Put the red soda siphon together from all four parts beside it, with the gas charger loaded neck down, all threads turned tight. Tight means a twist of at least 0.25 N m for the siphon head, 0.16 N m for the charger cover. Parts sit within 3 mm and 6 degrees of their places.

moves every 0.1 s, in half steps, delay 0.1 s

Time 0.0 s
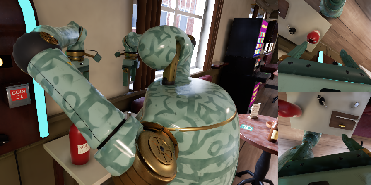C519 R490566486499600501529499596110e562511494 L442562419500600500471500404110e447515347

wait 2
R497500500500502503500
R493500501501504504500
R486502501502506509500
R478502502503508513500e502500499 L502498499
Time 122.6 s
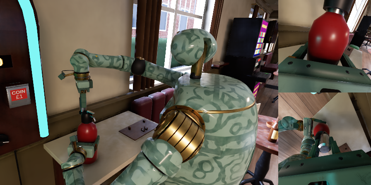C519 R438587450501600500460500592032e501543482 L443631450502499600600499498092e477618332

hold
hold
hold
hold
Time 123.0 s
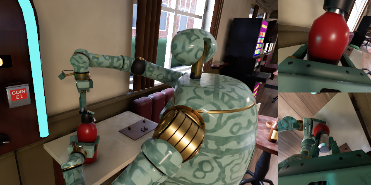C519 R438587450501600500460501592038e501543482 L443631450502499600600500498092e477618332

hold
R500500500501496502500
R500500500500476500500e500508500
R500500500502450499500
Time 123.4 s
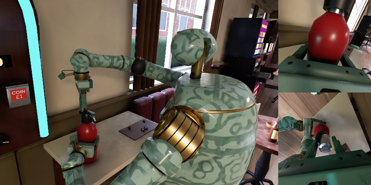C519 R438587450500600500458500591048e501543482 L443632450502500600600499498092e476618332

R500500500502418499500
R502498499502394499500
R503500500500380497500
R501498502500378497500
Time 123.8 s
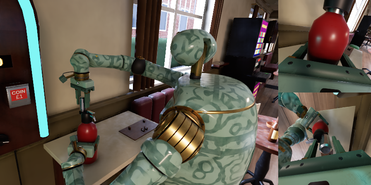C519 R438587450500600501408500539048e501541482 L443632450502500600600499498092e476618332

R500498500500376497500
R500500500500378497500
R500500500500378497500
R501498502500378497500
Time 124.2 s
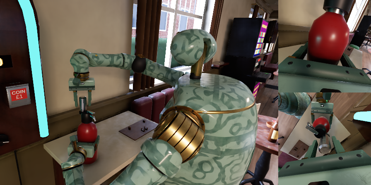C519 R438587450500600501407500463048e502539481 L443632450502500600600499498092e476618332

R503498500500376497500
R502498499499378498500
R500500500499378498500
R500500500500378497500
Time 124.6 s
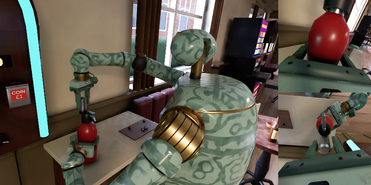C519 R438587450500600500480500402048e502537481 L443632450502500600600499498092e476618332

R500500500500378497500
R502498499500378497500
R503498500499378498500
R501498502499378498500
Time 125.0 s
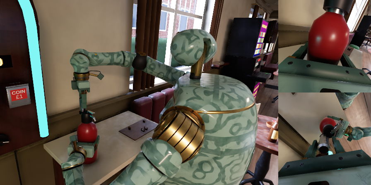C519 R438587449500600500563500422048e503535481 L443632450502500600600499498092e476618332

R500500500500378497500
R500500500500378497500
R502500499500378497500
R501498502500378497500
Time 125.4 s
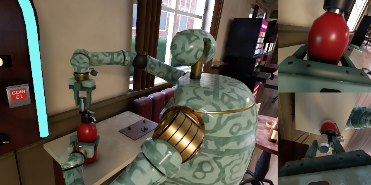C519 R438587450500600500600500499048e503534480 L443632450502500600600499498092e476618332

R500498500500378497500
R500498500500384497500
R502500499499406498500
R502500499499434498475
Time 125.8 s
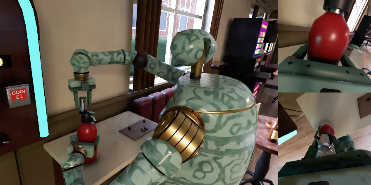C519 R438587450500600501571500571048e503533480 L443632450502500600600499498092e476618332

R500500500500466500500
hold
hold
R501498502502506499500
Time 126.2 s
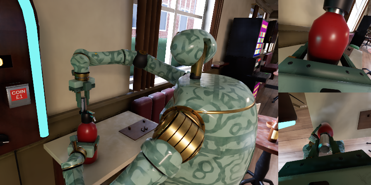C519 R438587450499600500559500581032e503533480 L443632450502500600600499498092e476618332

R502498499502528499500
R503498500500554500500e497506502
R503498500501582502500
R501498502501604502500
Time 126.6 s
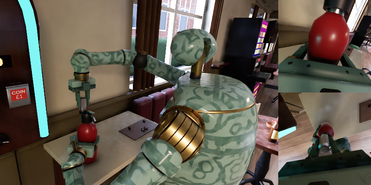C519 R438587450500600500583500555032e503534481 L444632450502500600600500498092e476617332

R500498500501614502500
R500498500501616502500
R501498502501618504500
R503498500501618504500
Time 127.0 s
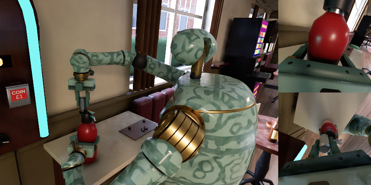C519 R438587450500600500597500476032e503535480 L444632450502500600600500498092e476617332

R500498500501616504500
R500500500502616503500
R500500500502616503500
R500500500502616503500
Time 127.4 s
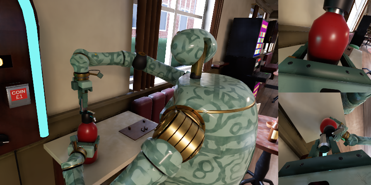C519 R438587449501600500547499412032e502536481 L444631450502499600600500498092e477618332

R500500500502616503500
R500500500502618503500e499512506
R500500500504616505500
R501500502504618505500
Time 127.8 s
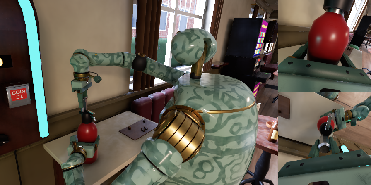C519 R438587449501600499476499403032e502537481 L444631450502499600600500498092e477618332

R501500502502618503500
R500500500501616502500
R500500500501616502500
R502498499502616503500
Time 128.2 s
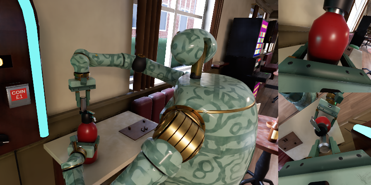C519 R438588450500600499412500453032e502539482 L444631450502499600600500498092e477618332

R502498499502614503500
R500498500501610502500
R500498500501592502500
R500498500501572502500
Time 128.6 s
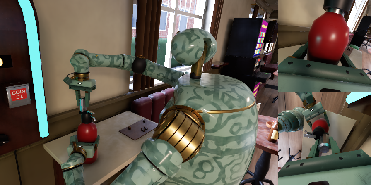C519 R438588450500600500407500536032e501541482 L444631450502499600600499498092e477618332

R502498499501558502500
R500498500501554502500
R499498498501550502500
R499498498501542502500
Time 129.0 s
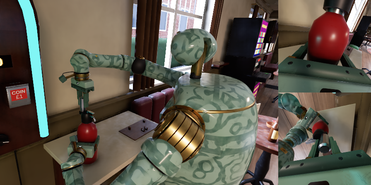C519 R438588450501600500425500566032e501541482 L444632450502499600600500498092e477618332

R500498500501526502500
hold
R500498500
hold
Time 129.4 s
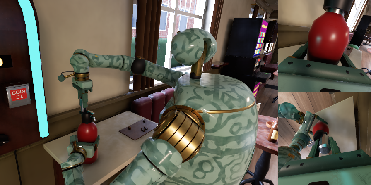C519 R438588450501600500435500576032e501542482 L444632450503499600600500497092e476617333

R500498500500502503528 L499506498498498501517
hold
R500498500
L500500500500498500500
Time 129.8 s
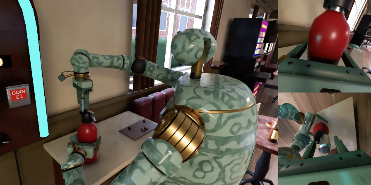C519 R438588450500600500435500576060e501542482 L444632450502500600600500498109e476618333

R502496499 L502498496
R502480499 L501498482
R502460499 L499500463
R502438499 L501500446
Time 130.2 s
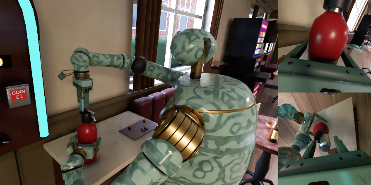C519 R438584450500600500436500576060e501539481 L443632446502500600600500498109e477617329

R504428499502500499500 L500498434
R518424494 L499498430e511484443
R536432485 L499498430
R558448477e520472530 L501500426
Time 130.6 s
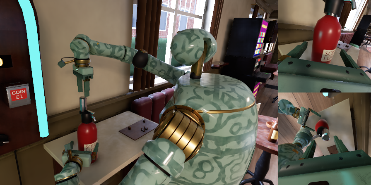C519 R441569448500600500435500576060e504530479 L443632432501500600600500499109e480615318

R570464473 L501500426
R563474477 L501498439
R545484483 L500498457
R521492491 L500500480
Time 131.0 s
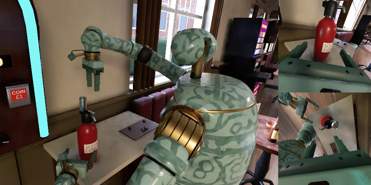C519 R453563443500600501435499576060e508527486 L443632419501500600600500499109e484612308

R506498498
hold
hold
hold
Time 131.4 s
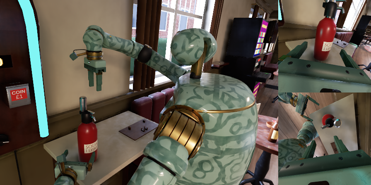C519 R454563443500600500435500576060e508527486 L443632418502500600600500498109e484612308

hold
hold
hold
hold
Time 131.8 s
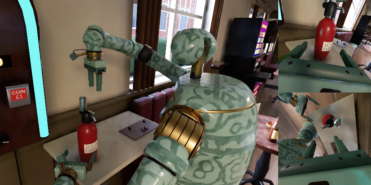C519 R454563443500600500435500576060e508527486 L443632418502500600600500498109e484612308

hold
hold
hold
hold
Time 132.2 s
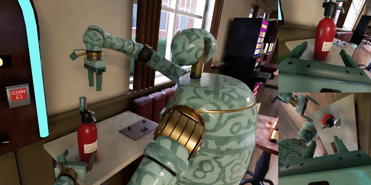C519 R454563443500600500435500576060e508527486 L443632418502500600600500498109e484612308

hold
hold
hold
hold
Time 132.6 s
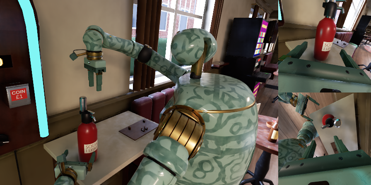C519 R454563443500600500435500576060e508527486 L443632418502500600600500498109e484612308

hold
hold
hold
hold
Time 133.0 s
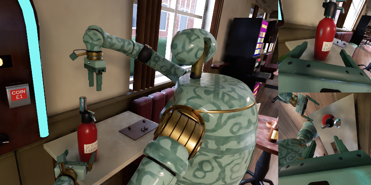C519 R454563443500600500435500576060e508527486 L443632418502500600600500498109e484612308

done
